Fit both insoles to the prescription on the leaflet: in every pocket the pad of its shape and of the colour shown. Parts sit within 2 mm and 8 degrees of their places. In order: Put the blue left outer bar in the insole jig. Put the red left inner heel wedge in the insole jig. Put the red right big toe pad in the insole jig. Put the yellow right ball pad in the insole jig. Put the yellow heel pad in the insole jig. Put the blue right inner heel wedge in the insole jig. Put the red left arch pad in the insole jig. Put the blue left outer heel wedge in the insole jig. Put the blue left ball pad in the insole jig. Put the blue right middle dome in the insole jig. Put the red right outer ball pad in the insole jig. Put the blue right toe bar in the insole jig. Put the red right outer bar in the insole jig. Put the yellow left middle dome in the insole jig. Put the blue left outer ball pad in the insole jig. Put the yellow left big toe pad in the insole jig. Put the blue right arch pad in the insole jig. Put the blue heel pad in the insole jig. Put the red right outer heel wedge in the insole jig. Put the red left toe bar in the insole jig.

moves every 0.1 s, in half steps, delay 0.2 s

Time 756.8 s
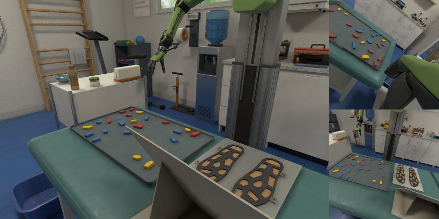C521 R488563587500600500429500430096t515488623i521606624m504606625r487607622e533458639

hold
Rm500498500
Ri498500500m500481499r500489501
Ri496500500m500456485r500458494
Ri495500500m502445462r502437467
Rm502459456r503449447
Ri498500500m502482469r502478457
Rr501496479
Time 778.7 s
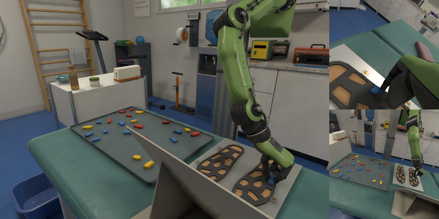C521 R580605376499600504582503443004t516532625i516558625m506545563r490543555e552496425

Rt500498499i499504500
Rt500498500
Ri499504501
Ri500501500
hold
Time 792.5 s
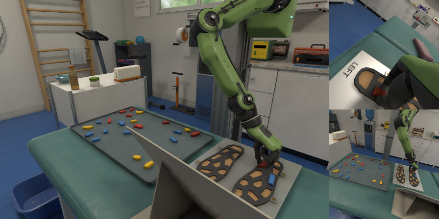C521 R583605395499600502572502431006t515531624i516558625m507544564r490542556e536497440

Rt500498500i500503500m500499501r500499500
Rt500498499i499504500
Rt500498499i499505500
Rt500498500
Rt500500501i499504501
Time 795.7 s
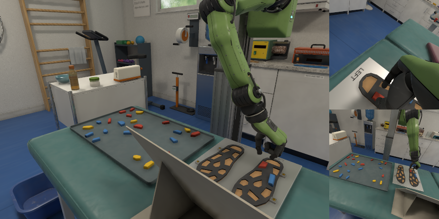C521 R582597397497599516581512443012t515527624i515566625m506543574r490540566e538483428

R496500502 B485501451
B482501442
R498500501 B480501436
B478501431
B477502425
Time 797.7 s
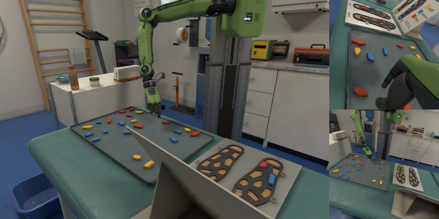C521 R490597487509599514520511403012t515527624i515566625m506543574r490540566e480483538

hold
hold
hold
R534520514490502507500t500498500i500502500
R563538526482502514500
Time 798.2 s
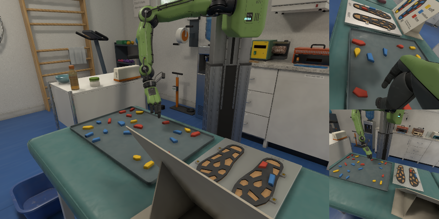C521 R490597487509599514520512403012t515527624i515566625m506543574r490540566e480483538

R555536524481502512500
R531528513486500507500
R513524504488500504500
R504520500492500502500
R504514503496502502500
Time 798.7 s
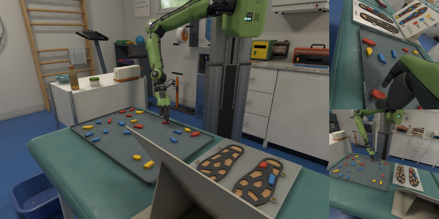C521 R501606491501600500518499402015t515525624i515568625m506543574r490540566e488499557

R504508503498504501500
hold
R500502500
hold
hold
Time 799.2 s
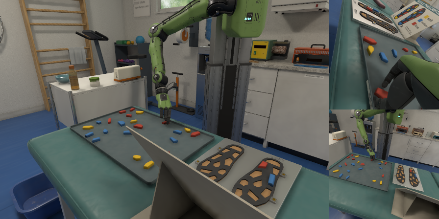C521 R501608491500600497516497401015t515525624i515568625m506543574r490540566e491503560

Rt500504500i500496500
hold
Rt500504500i500496500
Rt500503500i500495500
Rt500503500
Rt500503500i500495500
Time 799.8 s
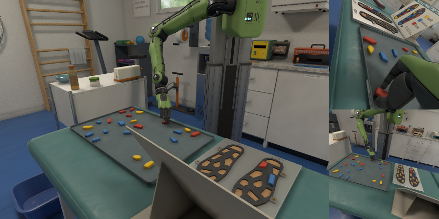C521 R501608491500600497516497401008t515530624i515563625m506543574r490540566e491503560

Rt500503500i501495500
Rt500501500i500498499
Rt501504499i501494498m500500499r500500499
Rt501509497i501491496m500500497r500500497
R500500500t501510497
R500496500502500499500t501510497i502490497m500500497r500500497
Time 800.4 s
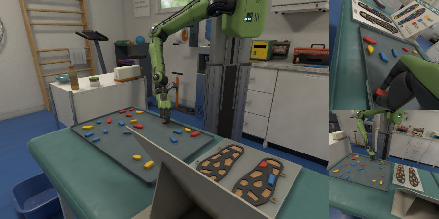C521 R501608491500600497516497401005t515532624i516559625m506543574r490540565e491503560

R499490498504500498500t501510497m500500497r500500497
R499482498508500498500m500500497
R495474496512500496500m500500497r500500497
R469468482512502494500t501511497m500500497
R439466468513504491500i501490496m500500497r500501497
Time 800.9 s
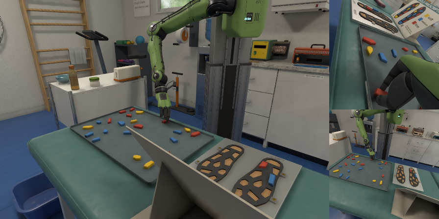C521 R501605491501600502516501401004t515533624i516558625m507544569r490540561e487496555

R416474471512512494500m500500497
R401482483509520495500
R398492503504524500500m500501497r500501498
R396498517501526502500
R397504526497528504500
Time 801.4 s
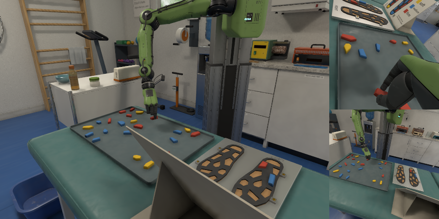C521 R480599486508599511506511401004t515533624i516558625m507544565r490541557e480485540

R404506531498528505500
R419502526498526505500
R440498515497520504500
R468498508
hold
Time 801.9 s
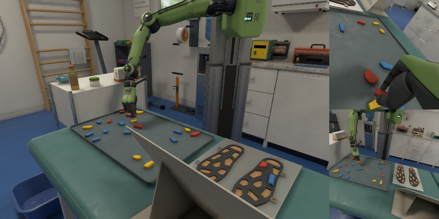C521 R455599493507599508480509402004t515533624i516558625m507545563r490542556e482490544

hold
hold
hold
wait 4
B501500503
B504500512
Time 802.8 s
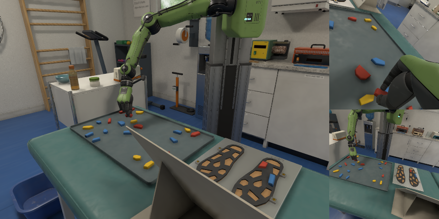C521 R453599493507599507478509403004t515533624i516558625m507545563r490542556e482490544

B509500525
R502498495 B514500537
B518501548
R503500496 B521501558
B524501564
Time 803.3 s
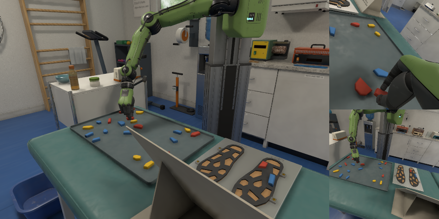C521 R459599476507599508487508401004t515533624i516558625m507545563r490542556e484490525

B526502569
R502498499 B527502574
R504498498 B527502574
B527502572
B526502570
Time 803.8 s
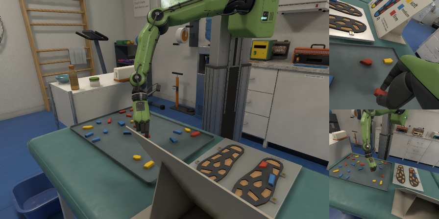C521 R487599427504599509513509401004t515533624i516558625m507545563r490542556e499490480

B525502564
B522501557
B518501548
B514501539
R497498504 B510501527
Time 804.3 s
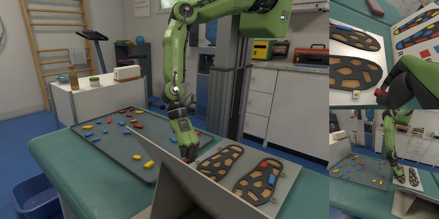C521 R525599389502599510537509407004t515533624i516558625m507545563r490542556e522490445

R496500502 B505500513
R496500502497502499500
hold
hold
R500500500
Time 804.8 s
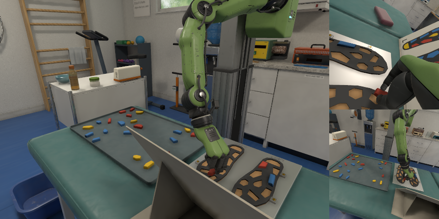C521 R536599380501600510542508410004t515533624i516558625m507545563r490542556e528490439

hold
hold
hold
R501512502494500501500
R502524504489500501500
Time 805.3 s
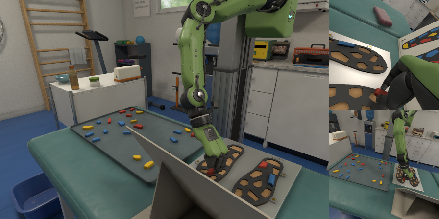C521 R536599381501600509542508410004t515533624i516558625m507545563r490542556e528490439

R502524504489500501500
R501516502492500502500
R500510500496500500500
R500508500497500499500
R501508502497500499500
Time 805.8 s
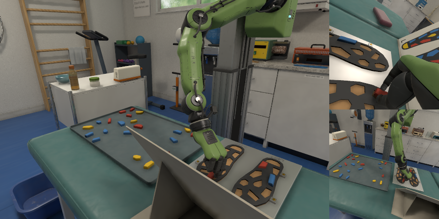C521 R536603381500600502542502409004t515533624i516558625m507545563r490542556e528498444

R501508502
R500504500498500501500
hold
Rt501508498i501494499r500501500
Ri501495499m500500502r500500502
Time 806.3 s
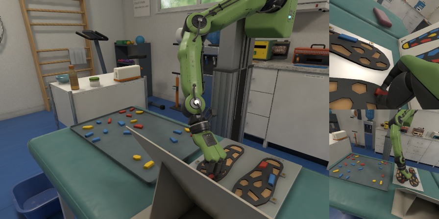C521 R536605381501600500542500409004t515533624i516558625m507545563r490542556e528500445

Rt500506498i500496499
Rt500502499i500498499m500500501r500499500
Rt500499500i500500499m500500499
Rt500498500i500502499
Rt500497500i500503500
